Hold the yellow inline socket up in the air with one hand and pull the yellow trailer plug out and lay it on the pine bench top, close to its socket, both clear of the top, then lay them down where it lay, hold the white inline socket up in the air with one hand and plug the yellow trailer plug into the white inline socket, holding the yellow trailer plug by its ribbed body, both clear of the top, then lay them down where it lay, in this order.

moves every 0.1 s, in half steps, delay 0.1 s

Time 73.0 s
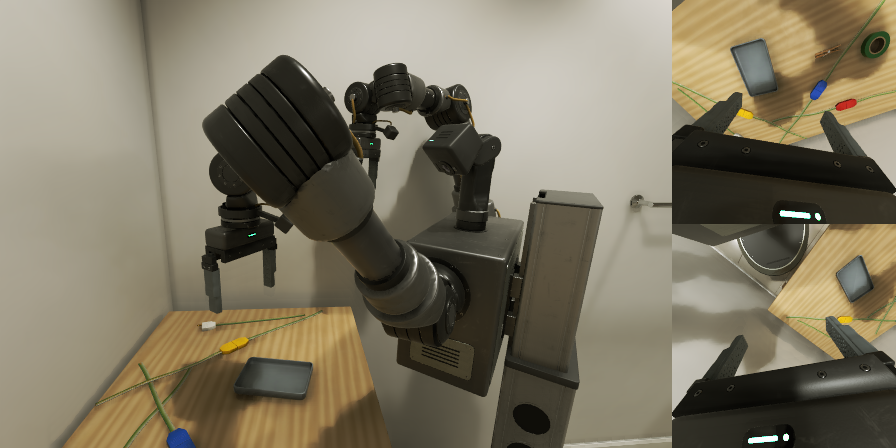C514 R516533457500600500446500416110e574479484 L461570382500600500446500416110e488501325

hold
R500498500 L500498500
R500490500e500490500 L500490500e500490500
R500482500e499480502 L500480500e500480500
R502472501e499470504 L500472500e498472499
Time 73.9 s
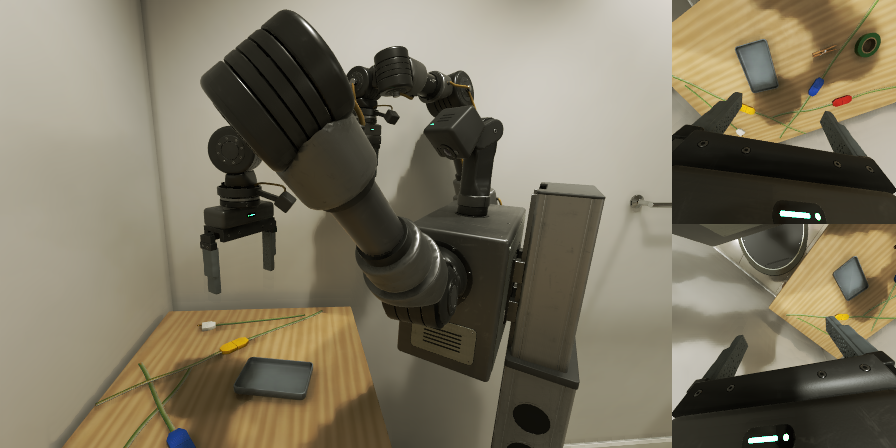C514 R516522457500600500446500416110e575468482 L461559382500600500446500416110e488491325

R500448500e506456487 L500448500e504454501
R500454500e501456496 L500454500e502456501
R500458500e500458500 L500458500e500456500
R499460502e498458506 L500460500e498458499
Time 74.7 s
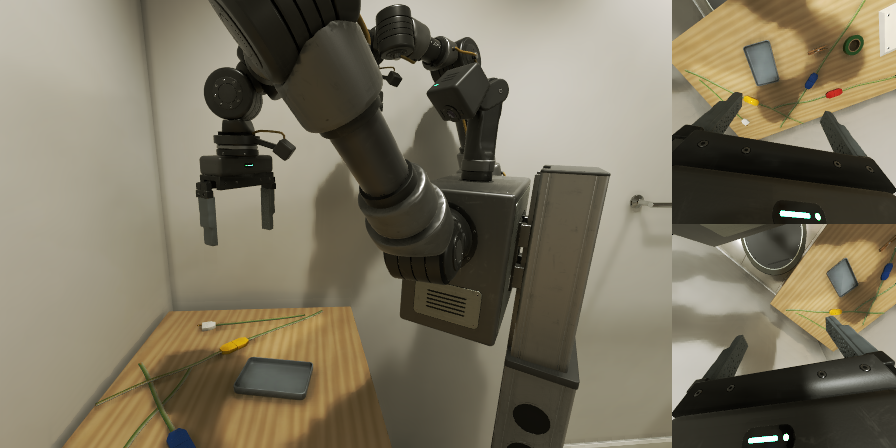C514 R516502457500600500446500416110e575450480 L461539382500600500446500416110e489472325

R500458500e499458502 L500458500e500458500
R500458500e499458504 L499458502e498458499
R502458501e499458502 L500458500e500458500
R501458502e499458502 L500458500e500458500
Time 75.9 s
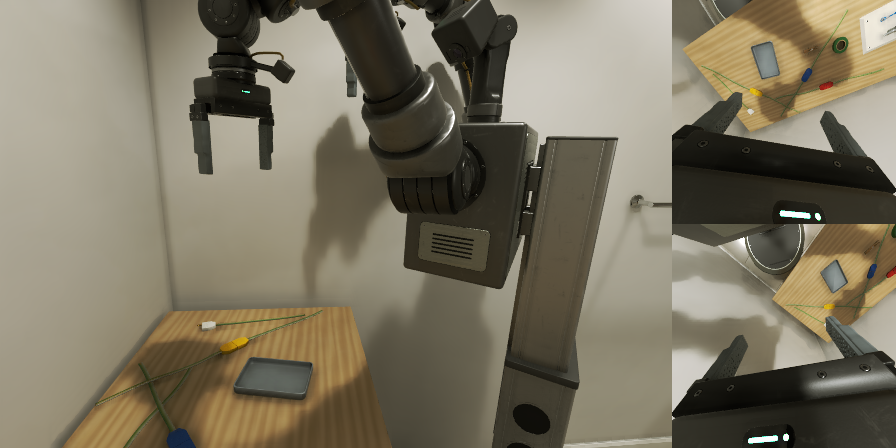C514 R516476457500600500446500416110e575423481 L461513382500600500446500416110e489445325

R500456500e501458498 L500458500e500458500
R500460500e498458506 L500460500e498458499
R500470500e491460522 L500468500e494464498
R500478500e491470522 L499478502e492472498
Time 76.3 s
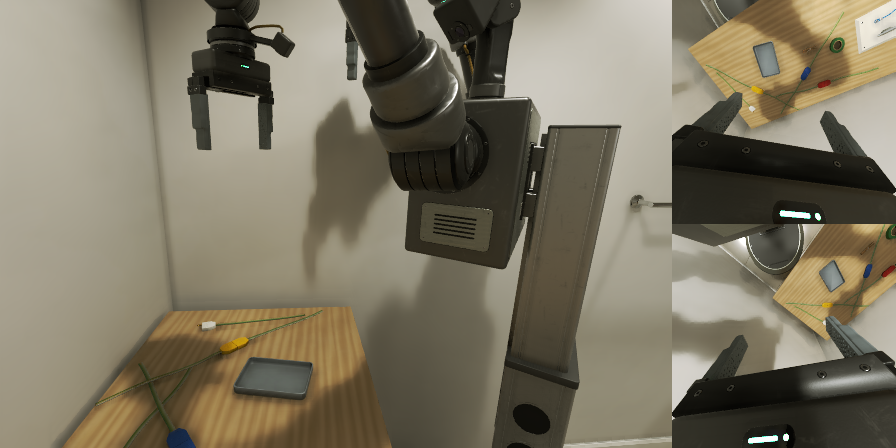C514 R516468457500600500446500416110e574414482 L461505382500600500446500416110e488437325

R500488500e495484511 L499488502
hold
hold
hold
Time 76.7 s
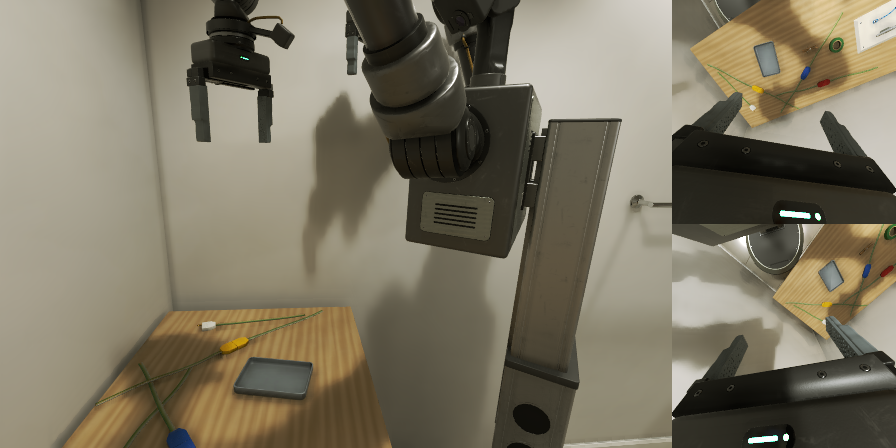C514 R516466457500600500446500416110e574412484 L461504382500600500446500416110e488435325

R502498501
hold
hold
B499500495
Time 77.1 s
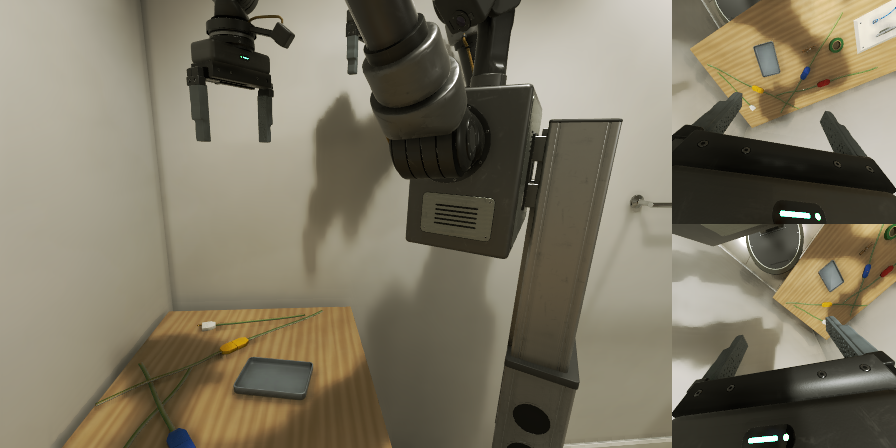C514 R516466457500600500446500416110e574412484 L461503382500600500446500416110e488435325

B496500486
B493500476
L503498503 B491500466
B489500457
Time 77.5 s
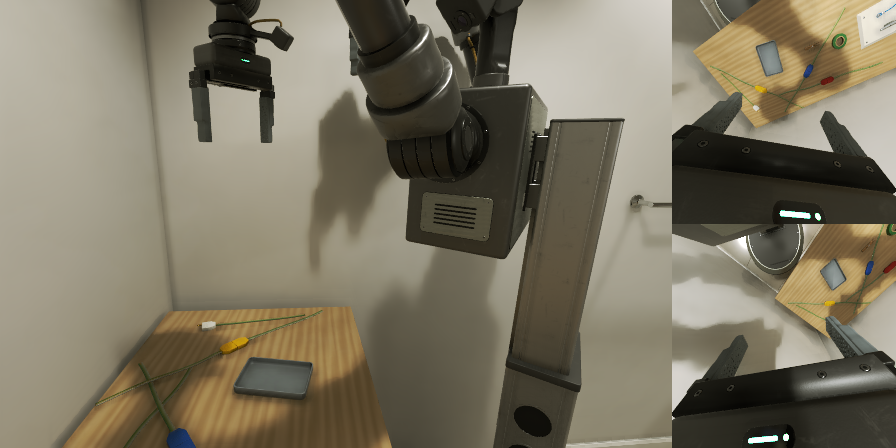C514 R521466459500600500441500419110e580412483 L461503389500600500441500419110e484435330

B486501448
R501500502 B484501441
B482501435
L502498501 B481501431
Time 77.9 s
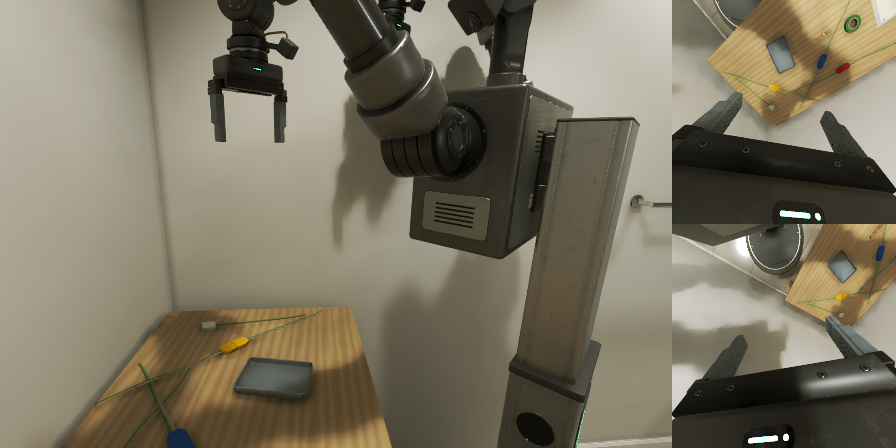C514 R534466466500600500428500431110e597412479 L463503407500600500428500431110e476435344

B480501425
R502498501 B479502421
B478502419
R502500501 B477502418
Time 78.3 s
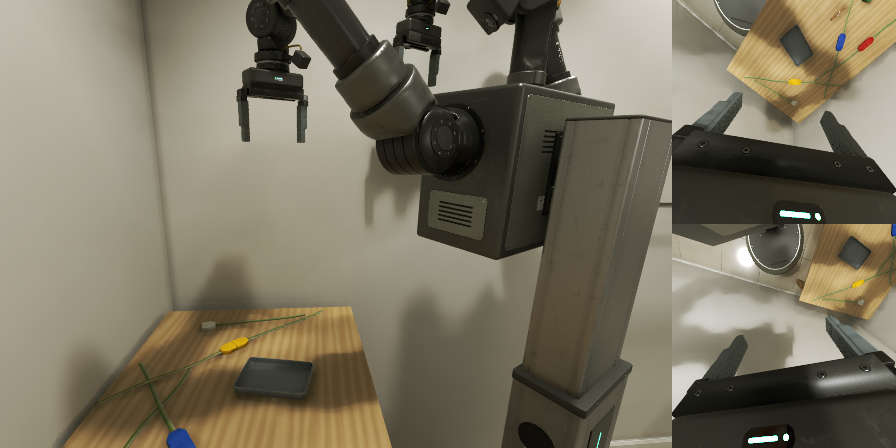C514 R554466471500600500414500449110e617412469 L471503429500600500414500449110e469435366

B477502419
B479502421
L501500498 B480502424
B480502427
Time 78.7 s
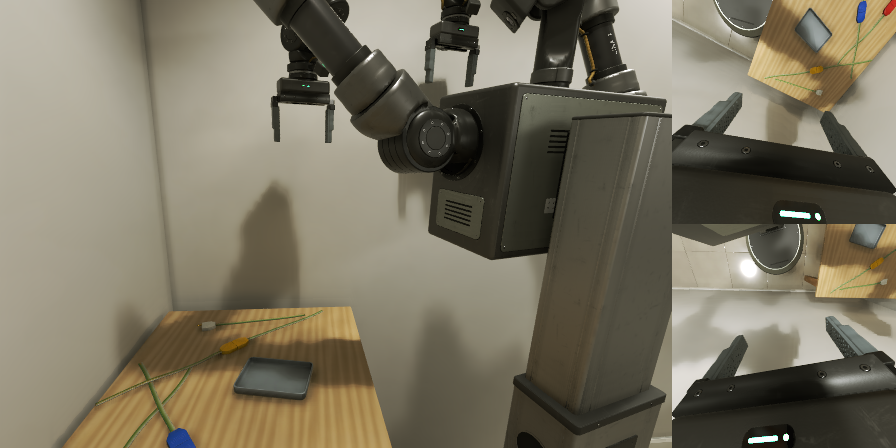C514 R575466471500600500404500471110e636412454 L484503450500600500404500471110e467435389

B481501433
B483501440
B485501445
B488501453
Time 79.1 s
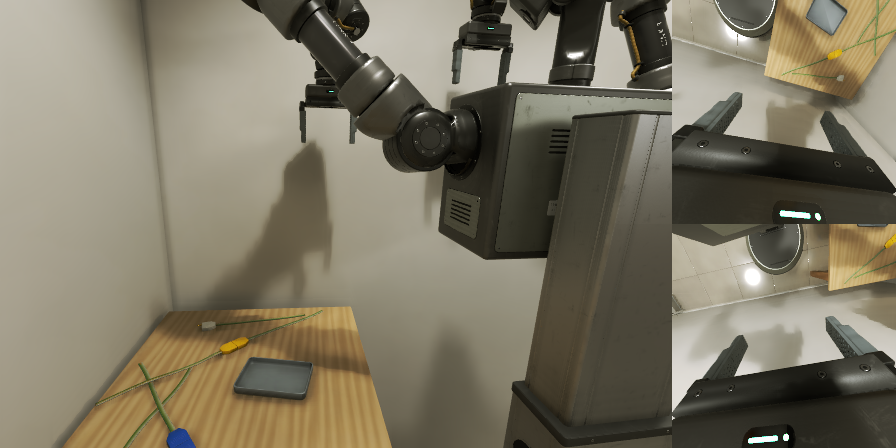C514 R590466467500600500401500489110e647412439 L498503463500600500401500490110e469435407

L498500499 B490501463
R497500503 B492501472
B495500481
hold
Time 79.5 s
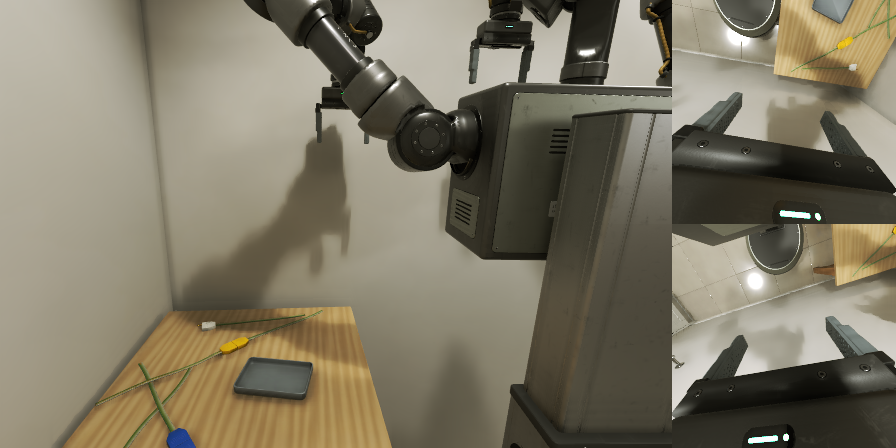C514 R597466465500600500400500498110e652412431 L505503469500600500400500498110e472435415

R498500499 L498500499 B495500502
L498500499 B486500511
B475500521
B464499531
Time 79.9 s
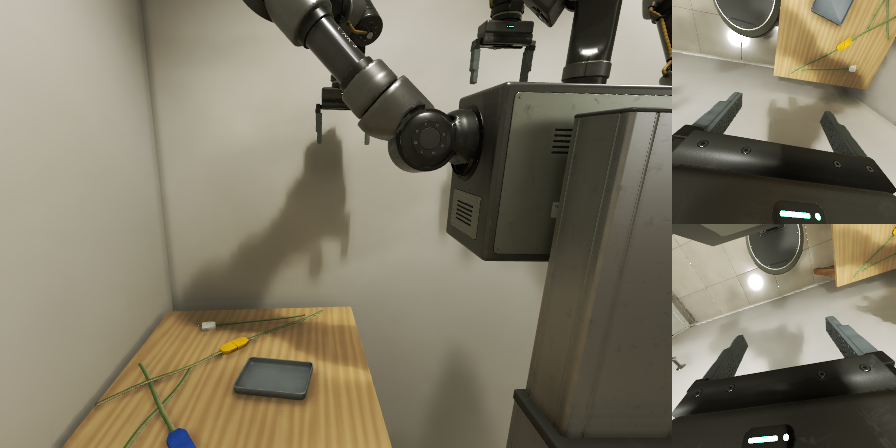C514 R596467461500600499400500496110e650412427 L503504463500600499400500496110e471435407

R499496483 L499496483 B453499540
B445498545
R500498492 B438497551
B435497553
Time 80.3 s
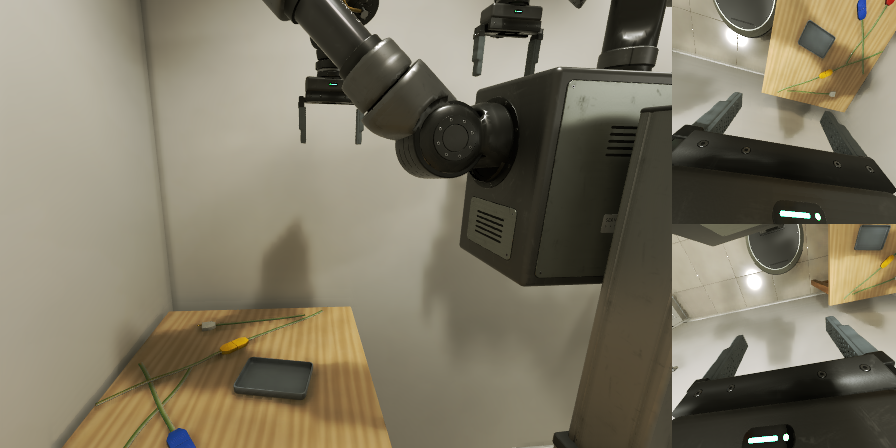C514 R587466435500600500401500483110e646412410 L495504425500600500401500483110e471435366

L502498499 B434497553
R504500501 B433497554
B437497552
B439497549
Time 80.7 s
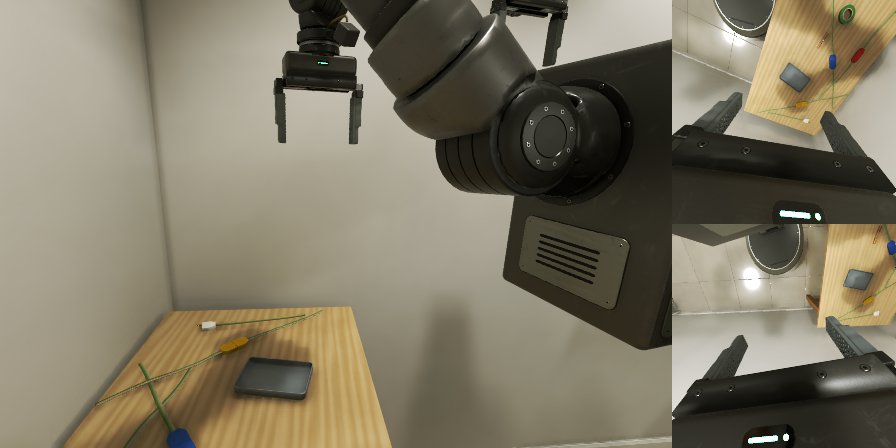C514 R582466403500600500405500468110e644412388 L493503379500600500405500468110e478435318

B448498542
B455498535
L501500511 B465499527
R500502513 B476499518
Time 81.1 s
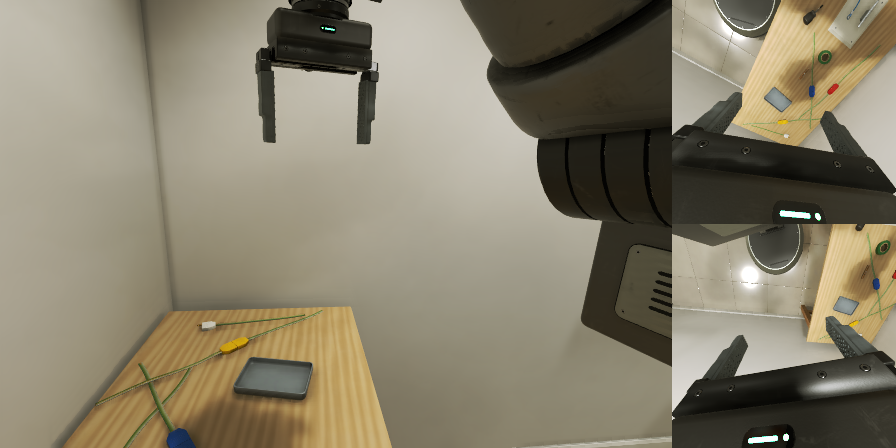C514 R582466380500600500409500458110e645412373 L496503347500600500409500458110e487435285

L499502510 B489499509
B501499506
B513499510
L497502510 B526500521
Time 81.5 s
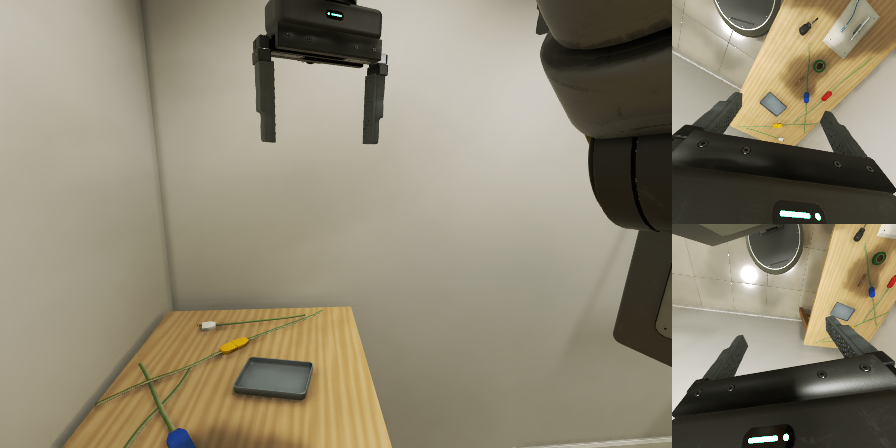C514 R581466379500600500411500455110e644412373 L495503343500600500411500455110e488435281

B537500534
L494502505 B547501543
B555502551
B561503557
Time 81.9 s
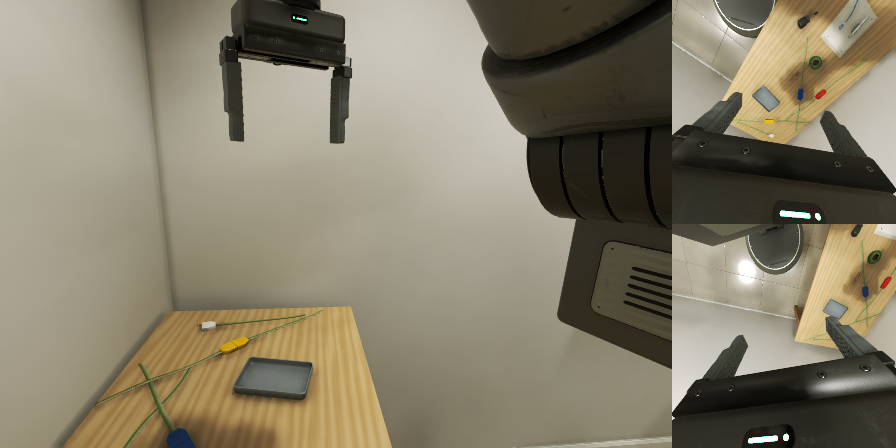C514 R564466391500600500416500445110e627412392 L483503345500600500416500445110e484435282

L496502499 B565503560
B567503561
B566503560
B562503558
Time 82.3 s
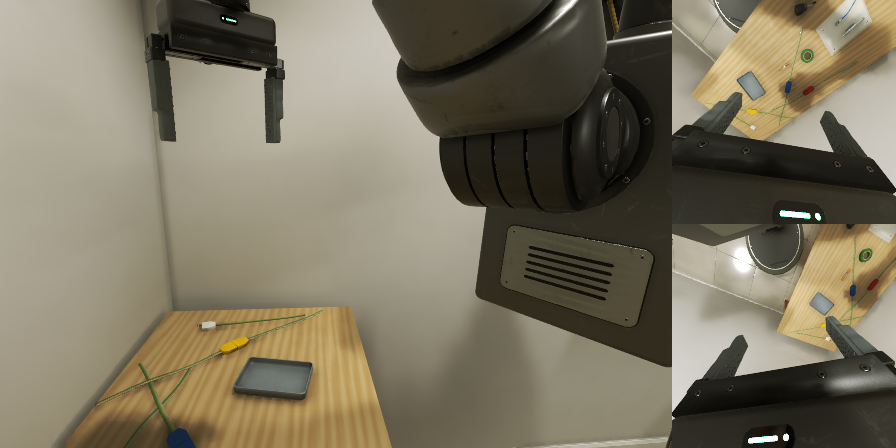C514 R539466403500600500426500433110e605412411 L467503345500600500426500433110e478435282

B556503552
B549502545
L505498497 B539502535
B527501525
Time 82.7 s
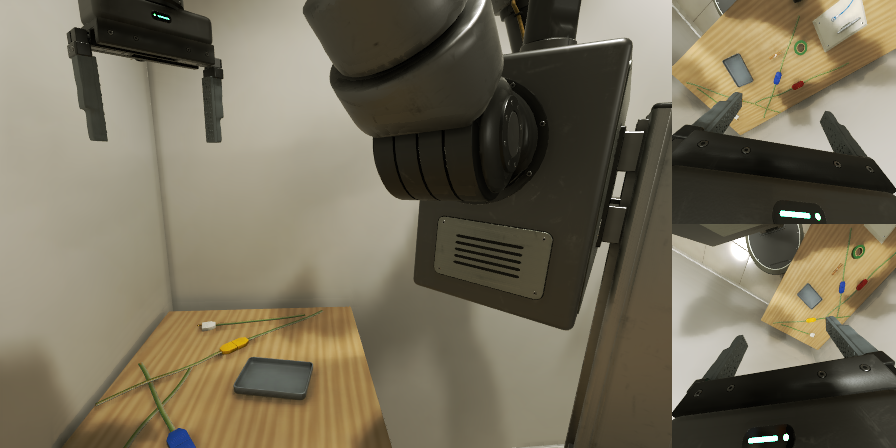C514 R512466411501600500437500422110e573412431 L450504342500600500437500422110e471435282

B516501515
L507496498
hold
R507498498
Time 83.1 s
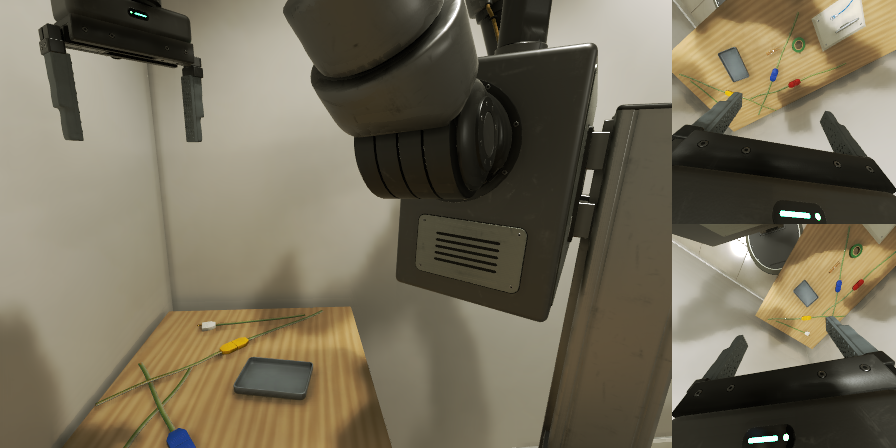C514 R509466411500600500440500420110e568412433 L448503341500600500439500420110e470435282

hold
hold
hold
hold
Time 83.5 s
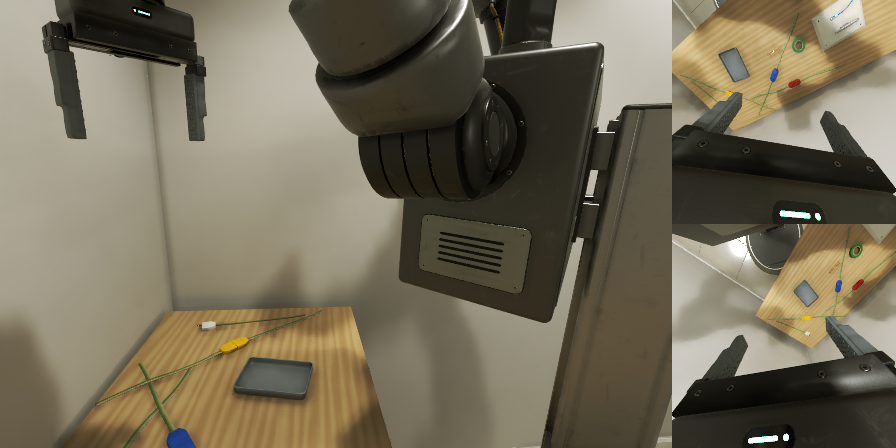C514 R508466411500600500439500420110e569412433 L448503341500600500439500421110e470435282

hold
hold
hold
B501500499
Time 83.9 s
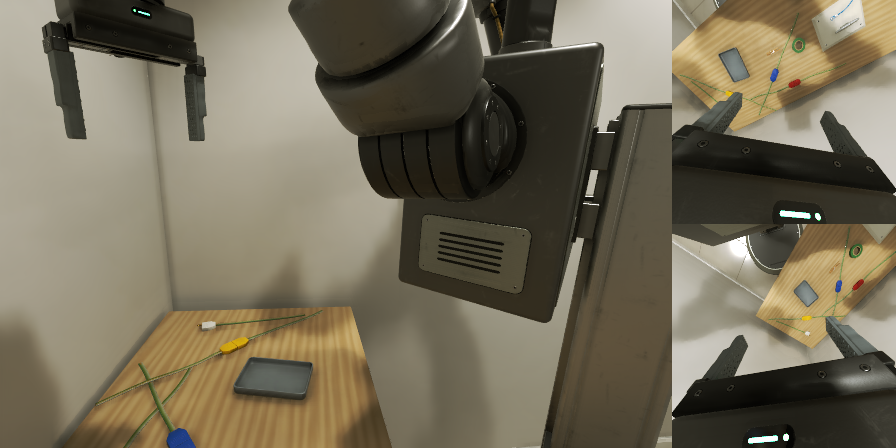C514 R509466411500600500439500421110e569412433 L448503341500600500439500421110e470435282

B506500494
B514500486
B517500482
B511500486
